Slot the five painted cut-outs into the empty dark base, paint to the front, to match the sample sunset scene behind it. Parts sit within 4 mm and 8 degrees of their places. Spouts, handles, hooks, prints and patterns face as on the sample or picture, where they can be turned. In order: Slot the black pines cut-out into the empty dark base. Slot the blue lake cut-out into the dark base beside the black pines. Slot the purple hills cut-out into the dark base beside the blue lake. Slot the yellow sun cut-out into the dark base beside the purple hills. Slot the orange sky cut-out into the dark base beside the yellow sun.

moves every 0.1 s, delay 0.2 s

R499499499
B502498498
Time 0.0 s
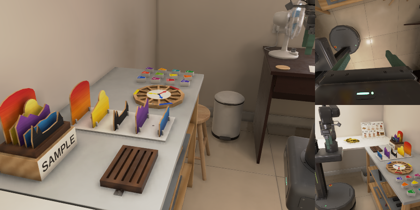C525 R638571514500600500535500594110e618470434

B508492494
B516484488
B524475482
B531468477
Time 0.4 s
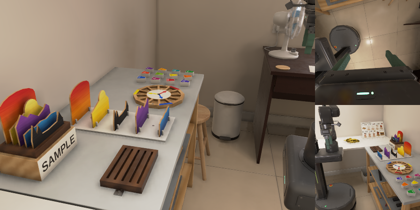C525 R638571516500600500536500593110e617470436

R499501501 B536462472
B540458469
B543454467
B545452465
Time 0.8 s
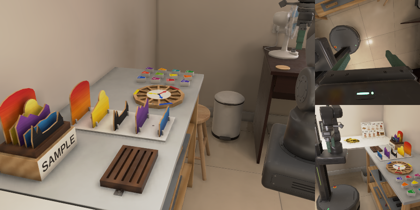C525 R639571534500600500543500590110e612470454

B545452464
B544453466
B541456468
B537460471
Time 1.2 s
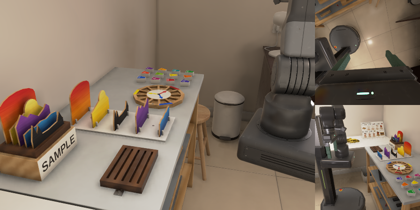C525 R643571559500600500552500585110e608470481

B532466474
B527472479
B520480485
B512488491
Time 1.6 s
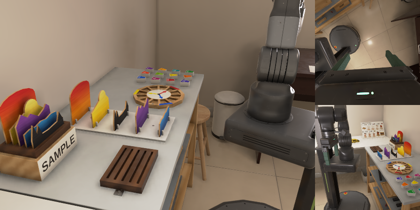C525 R648571579500600500559500581110e606470505

hold
hold
hold
hold
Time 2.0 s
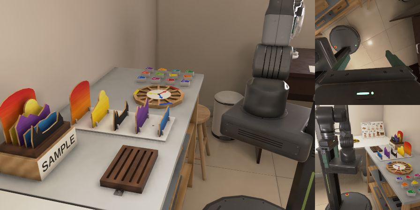C525 R649571584500600500561500579110e606470514

hold
hold
hold
R487500493500497501500
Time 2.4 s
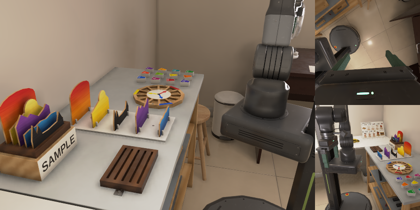C525 R650571584500600500561500579110e606470514

R473500487500493501500
R460500482499489502500
R452500478499487502500
R449500477499487502500
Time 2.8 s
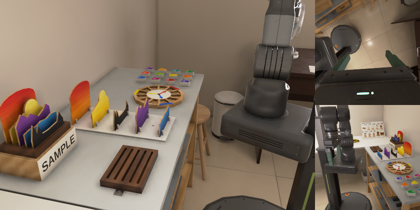C525 R642571580499600500555501583110e604469510

R449500476499487503500
R449501477499487504500
R449501476499486503500
R449501476499486503500
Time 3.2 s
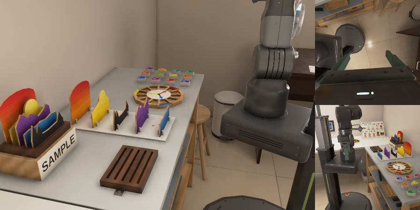C525 R620572570496600497538504593110e598466498

R448501476499487503500
R448501477499487503500
R449501477499487504460
R449502477499487504460
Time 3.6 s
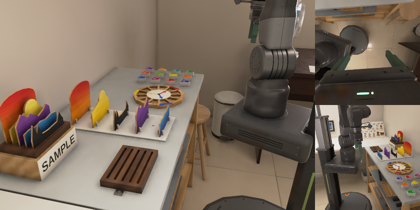C525 R596573558493600494515507599110e596466483

R449502476499486504460
R448502476499486503500
R448502477499487503500
R448503477499487504460
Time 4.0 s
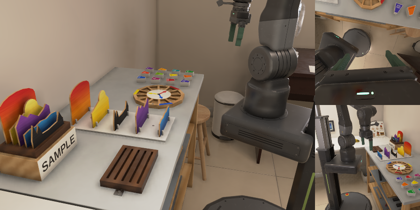C525 R577573549490599492497508600100e599466478

R449503477499487504462
R449504477499487504500
R448504477499486503500
R448505477498486503500
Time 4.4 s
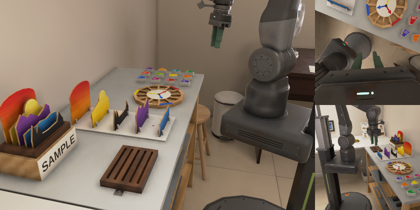C525 R555575539488599489477508597032e602466479

R448505477498487504500
R449506477499487504500
R449507477499487503500
R449508477499487503500
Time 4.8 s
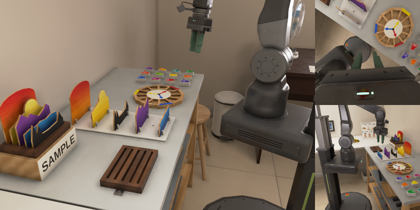C525 R533577528487598484457509590032e596465485

R449509477499487504500
R450510477498486504500
R450511478498486503500
R450513478499487503500
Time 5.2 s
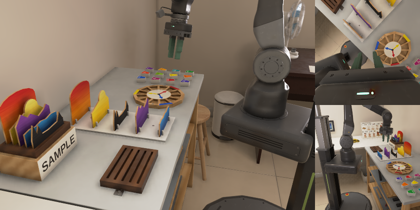C525 R512581518487597481440508580032e583466490

R450515478499487504500
R452518478499487504500
R453521479499487503500
R455524479499486503500
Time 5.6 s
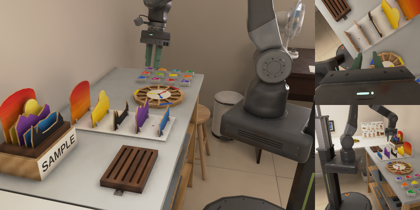C525 R491587508487596476425506565032e565470492

R457529481499486503500
R462534483499487504500
R468539485498487504500
R477539489499487503500
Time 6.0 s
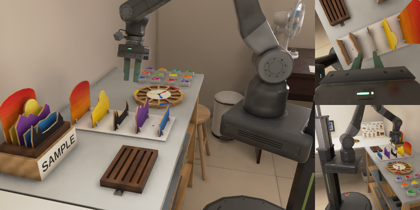C525 R472599499490596473413504548032e545478492

R485537494499487503500
R494529497499489503500
R499521499499492503500
R500510500
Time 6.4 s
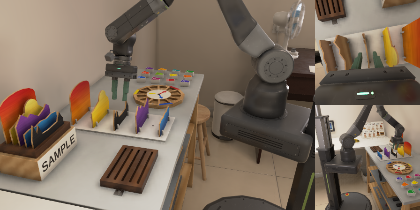C525 R462615495492595469405501530032e528489492

R501503500500499500500
hold
hold
hold
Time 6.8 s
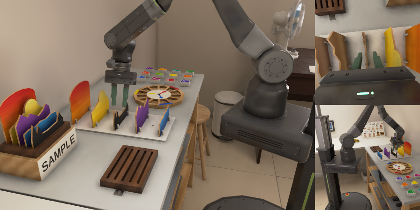C525 R462619494492594468403500525032e524493492

hold
R502498500
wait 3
R504510500
R507521500
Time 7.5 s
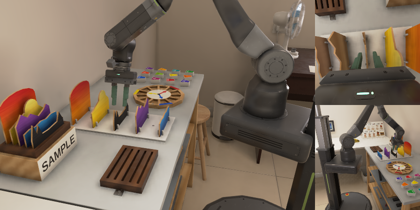C525 R462619494492594468403500525032e525493492

R505523499500499500500
R503519498
R502514498
R501509499
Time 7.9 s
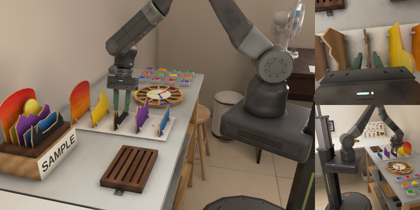C525 R464626494492594468403500525032e521496493

hold
R501500500
R502499500500500501468
hold
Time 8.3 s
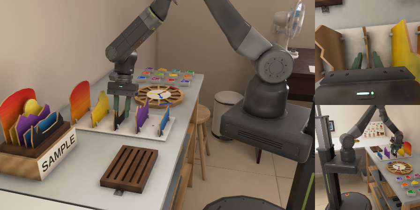C525 R464631493492594468403500524032e518499493

R501499500
hold
hold
hold
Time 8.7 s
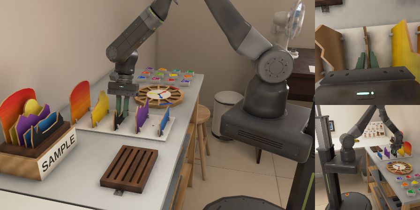C525 R464631493492594468403500524005e519498493

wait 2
R501489500
R501479497
R498476484
R495480470
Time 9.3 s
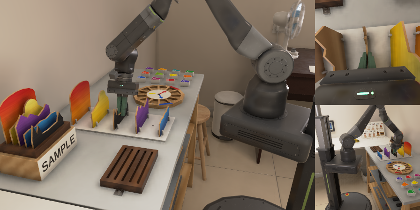C525 R464628493492594468403500524004e519498493

R494486459
R497490453
R501493450500500500500
R505494450
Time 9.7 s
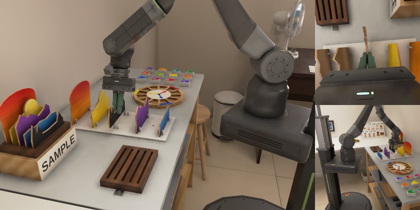C525 R462621479492595469403500524004e524493485

R509496451
R512496452
R516497453
R520499454
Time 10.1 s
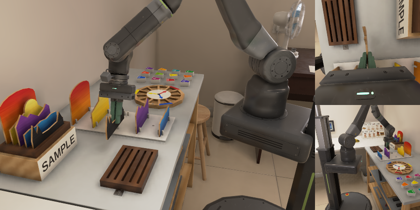C525 R464619457492595469403500524004e527491473

R524501456
R527501458
R530502460
R531505463499500499500
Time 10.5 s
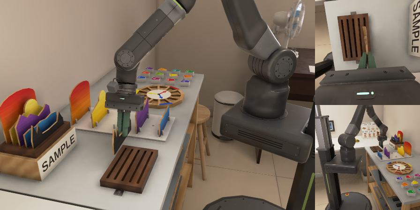C525 R473619438492595469403500525004e533489463

R530508469
R527509476
R520510485
R512510493500500500500
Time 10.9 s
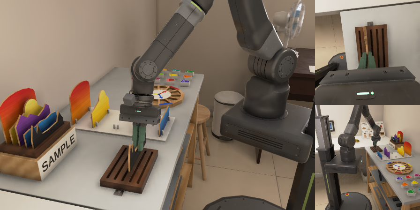C525 R486622422492595468403501525004e539487453

R505507498
hold
hold
hold
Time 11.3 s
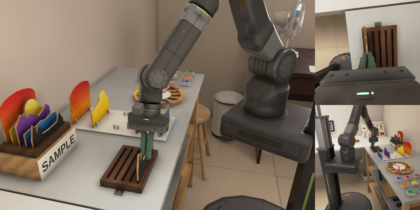C525 R490626419493595468403501525004e540488449

hold
hold
hold
R500499501
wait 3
R500504501
R500509502
R500510502
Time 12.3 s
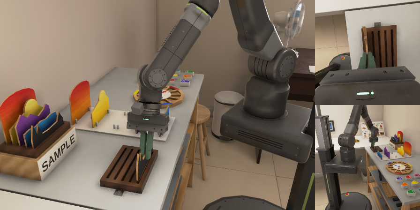C525 R490625419492595468403500525004e540489449

R501510501500501501500
R501509501
R501507501
hold
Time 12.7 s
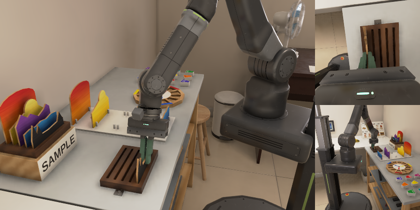C525 R490630420492595468403500525004e537491448

hold
R501502500500500500518
hold
hold
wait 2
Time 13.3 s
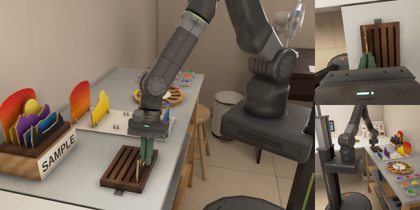C525 R490631420491594468403500525004e536492448

hold
hold
hold
R500487501
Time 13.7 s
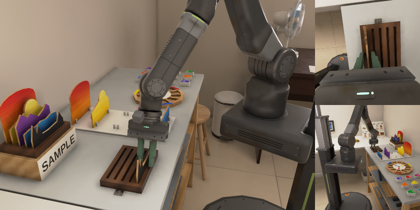C525 R490632420491594468403500525022e536492447

R501474503
R503464510
R506461520
R509466535500500499500
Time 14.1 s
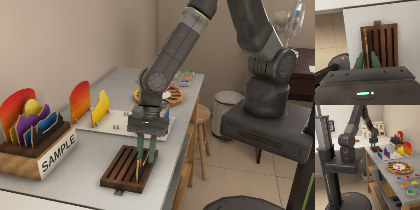C525 R490626420491594468403500525022e539489449

R511475546501500499500
R513484552
R514490554501499500500
R514495555
